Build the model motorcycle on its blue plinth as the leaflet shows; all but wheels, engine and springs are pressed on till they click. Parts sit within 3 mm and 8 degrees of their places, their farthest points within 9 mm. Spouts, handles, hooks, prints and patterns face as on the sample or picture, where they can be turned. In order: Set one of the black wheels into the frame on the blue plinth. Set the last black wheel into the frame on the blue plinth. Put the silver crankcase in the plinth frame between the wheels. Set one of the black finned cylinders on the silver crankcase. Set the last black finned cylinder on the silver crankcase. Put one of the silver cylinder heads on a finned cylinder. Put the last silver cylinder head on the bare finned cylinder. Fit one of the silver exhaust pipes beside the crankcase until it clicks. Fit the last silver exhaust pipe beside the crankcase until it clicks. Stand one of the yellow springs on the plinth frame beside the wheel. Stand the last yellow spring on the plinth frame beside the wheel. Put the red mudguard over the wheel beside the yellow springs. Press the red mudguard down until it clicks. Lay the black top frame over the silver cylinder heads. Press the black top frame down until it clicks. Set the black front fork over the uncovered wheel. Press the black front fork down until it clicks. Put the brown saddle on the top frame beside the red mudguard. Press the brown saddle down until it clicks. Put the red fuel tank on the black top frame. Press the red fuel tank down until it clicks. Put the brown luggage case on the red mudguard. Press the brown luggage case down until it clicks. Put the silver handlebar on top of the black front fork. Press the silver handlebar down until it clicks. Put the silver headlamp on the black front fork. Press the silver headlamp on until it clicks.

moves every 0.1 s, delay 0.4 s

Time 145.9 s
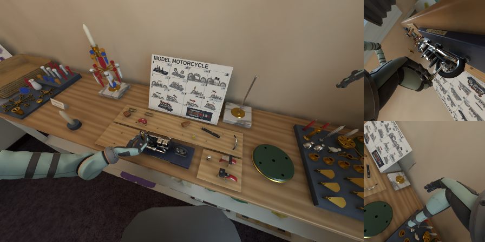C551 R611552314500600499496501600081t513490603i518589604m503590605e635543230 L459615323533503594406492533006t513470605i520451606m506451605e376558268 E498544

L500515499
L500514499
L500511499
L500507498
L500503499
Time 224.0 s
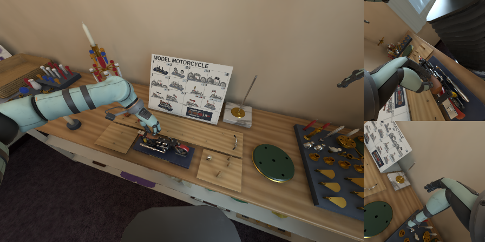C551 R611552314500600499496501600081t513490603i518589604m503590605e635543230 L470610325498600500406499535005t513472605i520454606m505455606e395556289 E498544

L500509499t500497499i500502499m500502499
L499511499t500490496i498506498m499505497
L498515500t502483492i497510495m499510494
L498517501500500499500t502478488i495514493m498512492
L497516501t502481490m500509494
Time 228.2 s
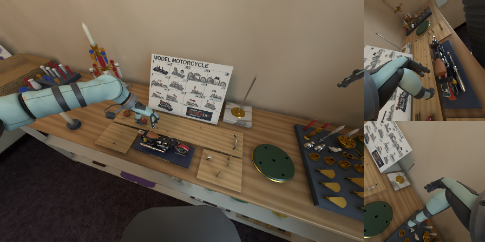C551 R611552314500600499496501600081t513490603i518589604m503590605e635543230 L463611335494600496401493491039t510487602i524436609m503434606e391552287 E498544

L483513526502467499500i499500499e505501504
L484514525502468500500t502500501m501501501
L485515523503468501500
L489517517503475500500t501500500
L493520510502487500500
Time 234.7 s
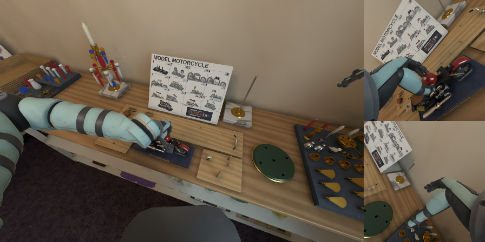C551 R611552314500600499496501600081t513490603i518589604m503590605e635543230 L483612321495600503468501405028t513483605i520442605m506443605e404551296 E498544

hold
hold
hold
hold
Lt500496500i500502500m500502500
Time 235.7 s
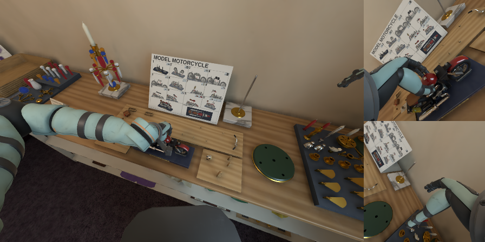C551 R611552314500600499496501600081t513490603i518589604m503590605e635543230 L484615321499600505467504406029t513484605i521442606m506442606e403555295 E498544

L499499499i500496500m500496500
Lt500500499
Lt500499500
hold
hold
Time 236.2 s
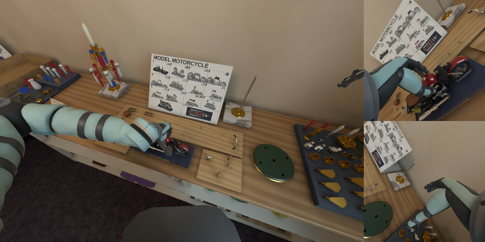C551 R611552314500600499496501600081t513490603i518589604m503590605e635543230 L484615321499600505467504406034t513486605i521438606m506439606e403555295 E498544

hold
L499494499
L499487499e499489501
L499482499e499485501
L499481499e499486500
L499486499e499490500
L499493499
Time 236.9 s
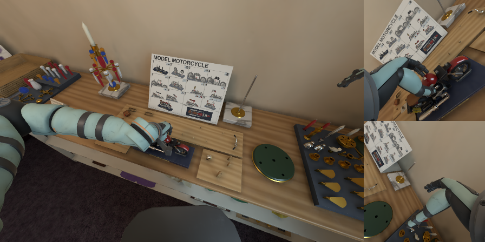C551 R611552314500600499496501600081t513490603i518589604m503590605e635543230 L484614321499600505467504406037t513486605i521436606m506436606e403554295 E498544

hold
hold
hold
Lt500493500i499508500m500507500
L498499499499500499500t500488500i499513500m500512500
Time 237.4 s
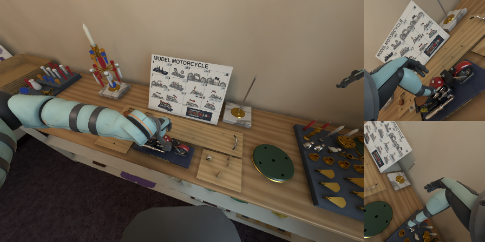C551 R611552314500600499496501600081t513490603i518589604m503590605e635543230 L483607321499600505467504406037t513486605i521436606m506436606e403549296 E498544

L498500499t500487499i500514499m500513499
L498500499499499500500i500508499m500507499
L498500499499499500500t500496500i500504500m500504500
L498500500499500499500t500497500i500502500m500502500
L497500500499500499500t500501500m500501500
L497499499499499500500t501493498i499504498m499504498
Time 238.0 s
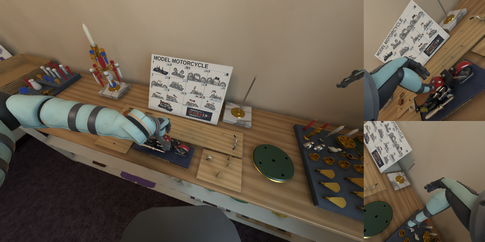C551 R611552314500600499496501600081t513490603i518589604m503590605e635543230 L483607321500600504467503406016t513476605i520447606m506447606e402549295 E498544

L498499499499499500500t500498500i499500500m500501500
L498500500499500500500t500496499i500502499m500502499
L498504499t500492497i499504499m500504498
L499507499t500501501i501499501m500499501
L499509499
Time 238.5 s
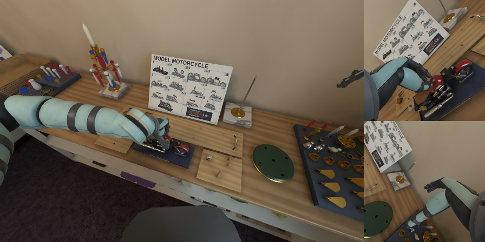C551 R611552314500600499496501600081t513490603i518589604m503590605e635543230 L482608321500600501469501405006t513471604i520452605m505452605e401549295 E498544

L499509498i501497501
L498513498i501496501m500499500
L498516498t500502500i501494502
L498516498i501494502
Li501493502
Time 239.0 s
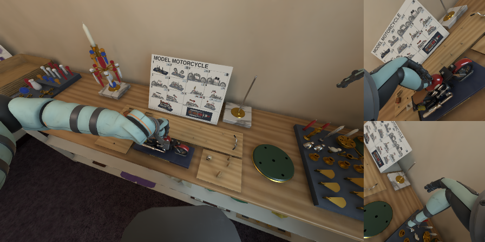C551 R611552314500600499496501600081t513490603i518589604m503590605e635543230 L482611322500600501469501405001t513468604i519455604m505453605e401551295 E498544

L498516498i502492503
Lt501502501
L498515498i502491503
L500508498500500501500t501503501i502490503
L502500498501501501500
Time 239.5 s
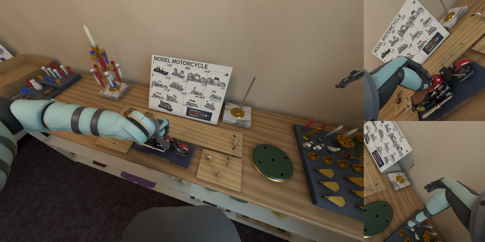C551 R611553314500600500496500600081t513490603i518589604m503590605e635543232 L482611323501600502469502405003t512469604i519455604m505452605e401552296 E498544

L503492498502501501500i503490503
L503486497503501501500i500502500
L502488496t501500500i499505499
Lt500499500i499506499
Li499503499
hold
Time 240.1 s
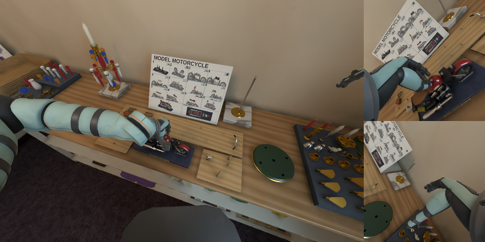C551 R611552314500600499496501600081t513490603i518589604m503590605e635543230 L483610321500600503468503405010t513471604i521445607m505452605e402551295 E498544

hold
hold
L490499502499501500500
L480500505498501499500
L476501506498501499500
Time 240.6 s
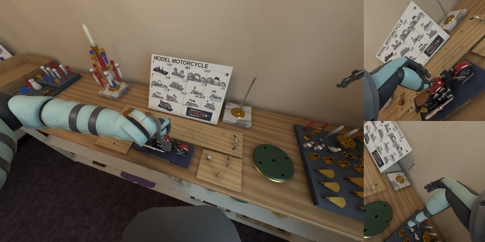C551 R611552314500600499496501600081t513490603i518589604m503590605e635543230 L484607321499600505467504406007t513471605i520451605m505452605e402549296 E498544

L475502506498501500500
L478504506498501500500
L483505505
L490507503
L496509500e498503499
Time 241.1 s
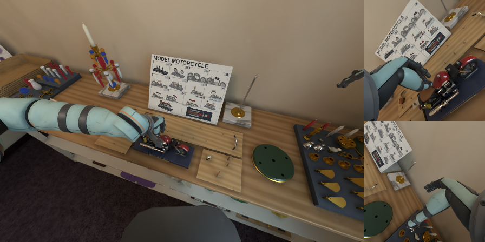C551 R611552314500600499496501600081t513490603i518589604m503590605e635543230 L477608323500600502466502406006t513471605i520451605m505452605e396548291 E498544

L499510499
L499510499
L499511499499500500500m500499501
L498513498
L497514497t500499500m500497503
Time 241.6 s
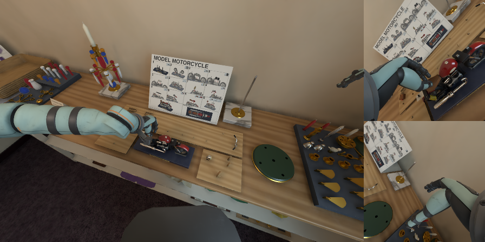C551 R611552314500600499496501600081t513490603i518589604m503590605e635543230 L470612325500600501465500406006t513471605i520451605m505452605e390549287 E498544

Lt500498500m500496503
Lt500494498i500503499m500499502
Lt501493498
L498512499
L498506499
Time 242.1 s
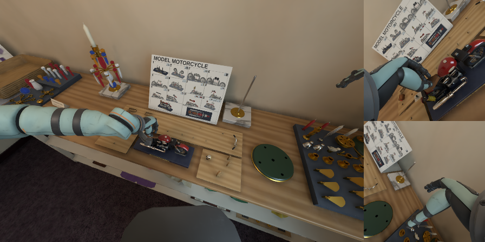C551 R611552314500600500496500600081t513490603i518589604m503590605e635543232 L469613327499600502465501406006t513470604i520451605m505453603e390550288 E498544

L498498499m500500502
L499491499
L499487498500500499500m500501501
L499489497t499506502i500497501m501500501
L500494497t499506502
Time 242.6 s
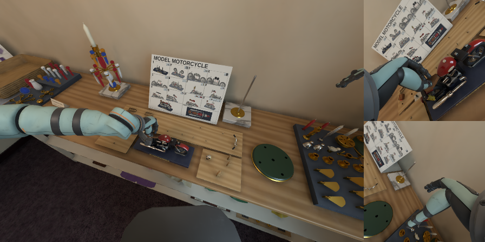C551 R611552314500600500496500600081t513490603i518589604m503590605e635543231 L469613326499600501465500406004t513469604i520454604m505452602e391550288 E498544

Li500498501
hold
hold
hold
L493494505500496500500t500505500i500495500m500495500
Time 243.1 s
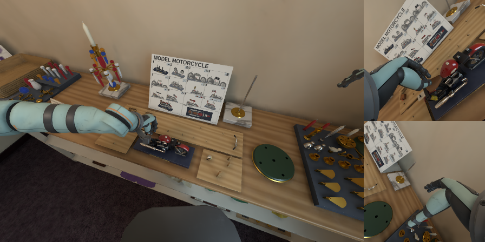C551 R611552314500600500496500600081t513490603i518589604m503590605e635543230 L470609325500600500465500406004t513468604i520452605m506452605e390547287 E498544

L486491513500490500500t500511500i500489500m500489500
L478499522500484500500t500516500i500485500m500485500
L471509529500480500500t500516500i500485500m499484500
L467514532500478500500i500490500
L467514533501477500500m500495500
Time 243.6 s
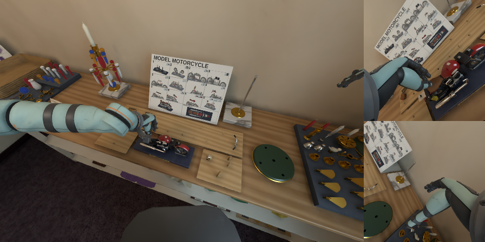C551 R611552314500600499496501600081t513490603i518589604m503590605e635543230 L469608326500600500467500406008t513471605i520450606m506450605e390547286 E498544

L468514532501477500500
L468514532501477500500e508506507
L468514532501477501500
L468514532500477501500
L467514532500477500500
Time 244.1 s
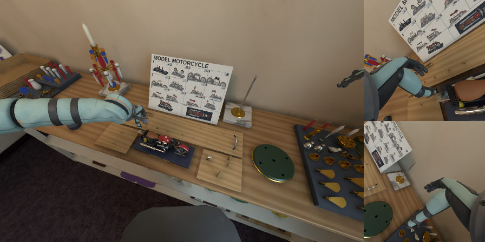C551 R611552314500600499496501600081t513490603i518589604m503590605e635543230 L454613342500600500504500400045t513489605i520432606m505431605e390549286 E498544

L467514533501477500500
L468513533501477501500
L470513531501478501500
L476515524501482500500
L484515515501488500500
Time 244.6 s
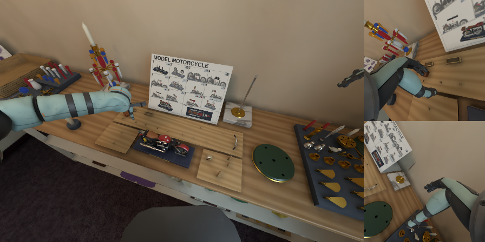C551 R611552314500600499496501600081t513490603i518589604m503590605e635543230 L436621360501600499546499411045t513490605i520432606m506431605e395553290 E498544

L491508507501494501500
hold
hold
hold
L499509499
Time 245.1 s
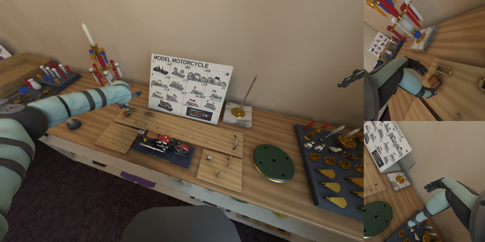C551 R611552313500600499496501600081t513490603i518589604m503590605e635543230 L422630375501600499574499433046t513490605i520432606m506431605e406560296 E498544

L498518498
L499517498
L499512499
L499505499
hold
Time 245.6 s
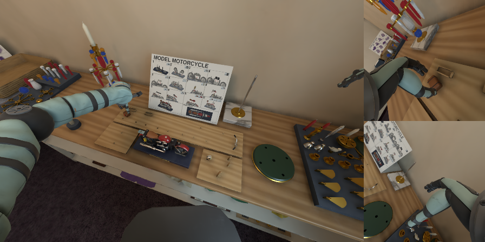C551 R611552313500600499496501600081t513490603i518589604m503590605e635543230 L421632376500600500575500434046t513490605i520432606m506431605e408562297 E498544

hold
Lt500496500i500503500m500503500
Lt500493500i500505500m500505500
Lm500505500
Lt500495500i500506500m500505500
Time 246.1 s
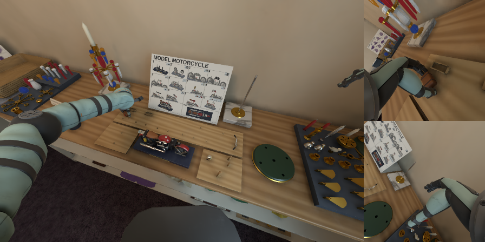C551 R611552313500600499496501600081t513490603i518589604m503590605e635543230 L421638376500600500575500434046t513490605i520432606m506431605e410566296 E498544

Lt500496500i500506500m500505500
Lt500500499i500501500m499500500
Lt500495499i500501499m500501499
Lt501490498i499503499m500503499
hold
Li500505499
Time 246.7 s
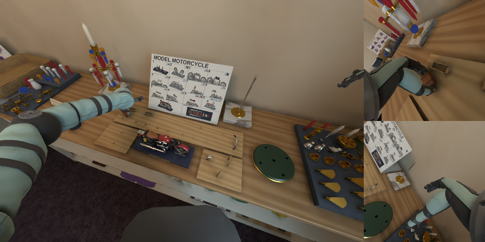C551 R611552313500600499496501600081t513490603i518589604m503590605e635543230 L421638376500600500575500434033t513484605i520438606m506438605e410566296 E498544

Lm500504499
hold
hold
L501486497
L503474494500502500500e489483499
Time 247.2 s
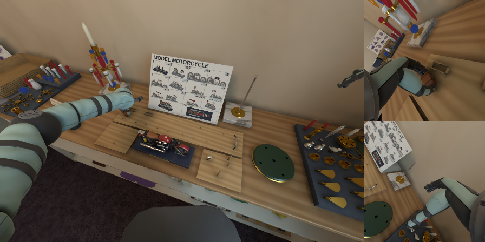C551 R611552313500600499496501600081t513490603i518589604m503590605e635543230 L421638376500600500575500434032t513482604i520438605m506438605e410566296 E498544

L510472484500512500500e478479493
L519475472500521500500e469480485
L524477465500526500500e469481482
L527479461500529500500
L529479460499530500500
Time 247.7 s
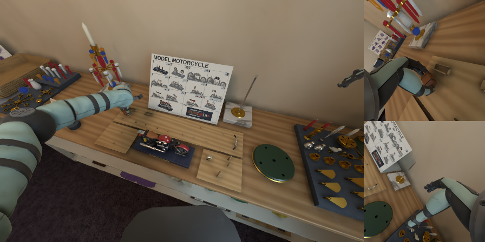C551 R611552313500600499496501600081t513490603i518589604m503590605e635543230 L422633375500600500574500433032t513483604i520438605m506438605e407562296 E498544

L529480460499530500500
L529479460499529499500
L528479460499529499500
L529479460499530500500
L528481462500529500500
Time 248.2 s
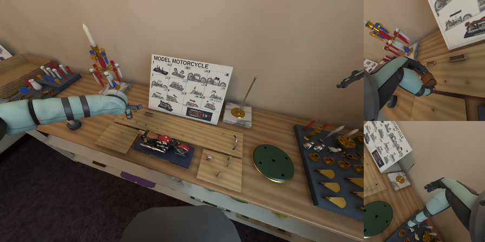C551 R611552314500600499496501600081t513490603i518589604m503590605e635543230 L435621357499600501534502406032t513483604i521438605m506438605e391552287 E498544

L521492470500522499500e495492494
L514502480499515499500e498498498
L507503490499508500500
hold
hold
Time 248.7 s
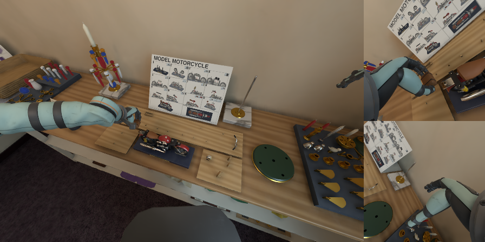C551 R611552314500600499496501600081t513490603i518589604m503590605e635543230 L451610336499600502480502402032t513483604i521438605m506438605e383546279 E498544

hold
L500502499
L500505499
L499505499
L499504499
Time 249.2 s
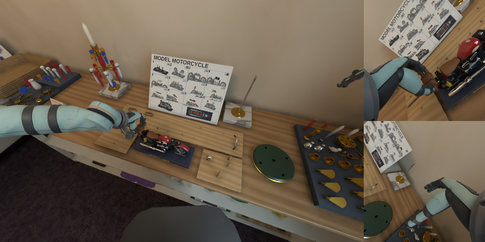C551 R611552314500600499496501600081t513490603i518589604m503590605e635543230 L455611330499600501466501406032t513483604i521438605m506438605e382545278 E498544

L499503499
hold
hold
L500501499499501500500
L500501500499502500500
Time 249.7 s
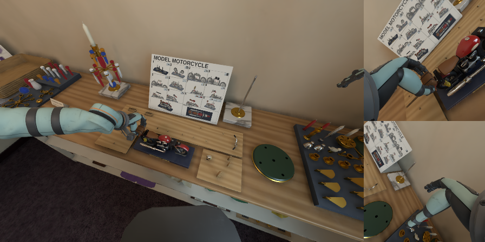C551 R611552314500600499496501600081t513490603i518589604m503590605e635543230 L455613331500600501467501406032t513483604i521438605m506438605e382546279 E498544

hold
L500501499
hold
hold
hold
Lt502494499i499503499m500503499
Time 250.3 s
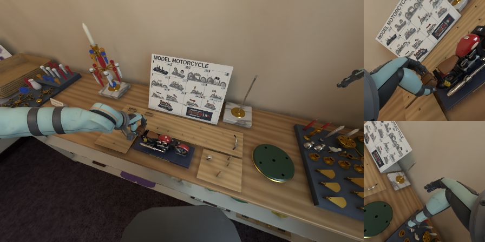C551 R611552314500600499496501600081t513490603i518589604m503590605e635543230 L455614331499600500465500406032t512483604i521438605m506438605e383546279 E498544

Lt501498500i500501500m500501500
Lt500501500i500499500m500499500
Lt500501500i500499500m500498500
Lt500502500i500498500m500498500
Lt500502500i500497500m500497500
Lt500502500m500498500
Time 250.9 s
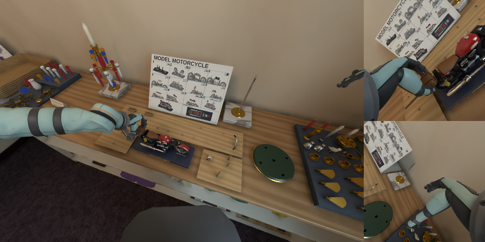C551 R611552314500600499496501600081t513490603i518589604m503590605e635543230 L455614331500600500465500406033t512483604i520438605m506438605e383547279 E498544

Lt500502500
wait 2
L499497499t501501500
L499491499
L499485499
L500483499
L500484499
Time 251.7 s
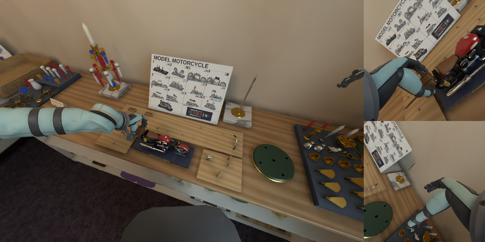C551 R611552314500600499496501600081t513490603i518589604m503590605e635543230 L455614331500600500465500406040t512487604i520434605m506434605e383547279 E498544

L499490499
L499496499
hold
hold
Lt500494500i500505500m500505500
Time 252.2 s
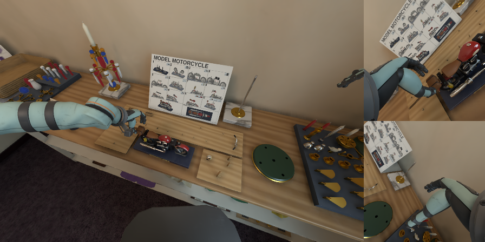C551 R611552314500600499496501600081t513490603i518589604m503590605e635543230 L455608331500600501465500406041t513487604i520434605m506434605e382543278 E498544

Lt500489500i500511500m500511500
L499500499500501499500t500488500i500511500m500512500
Lt500497500i500503500m500503500
L499500499t500493498i499503499m499503499
Lt500499500i500502500m500502500
L500500499500501500500t500498500i500503500m500504500
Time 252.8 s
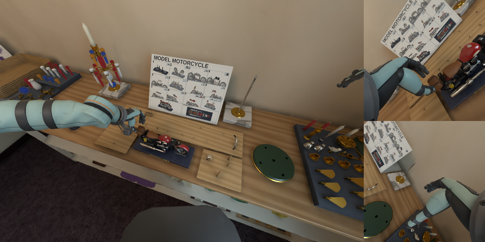C551 R611552314500600499496501600081t513490603i518589604m503590605e635543230 L455607331500600500465500406031t513483604i520439605m506439605e382542278 E498544

L499500499t500499501i500503501
L499500499t500496499i499502499m500502499
L499501499t501485496i499507498m499507498
L499504499t500499500i500501500m500501500
L499507499t501493498i500504499m500503499
